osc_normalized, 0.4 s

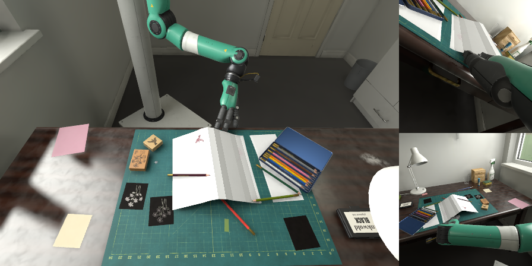R 496 -39 724, -7 -23 -97, 49 -86 17, 35, tips 72 128 92, 37 177 120, 6 190 126. Camera 824 -549 1341, -43 48 -76, 72 69 3

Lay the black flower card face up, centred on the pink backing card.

[0.073, -0.080, 0.000, 0.002, 0.003, 0.025, 0.42, 0.000, 0.000, 0.000, 0.000, 0.000, 0.000, 0.000, 0.000, 0.000]
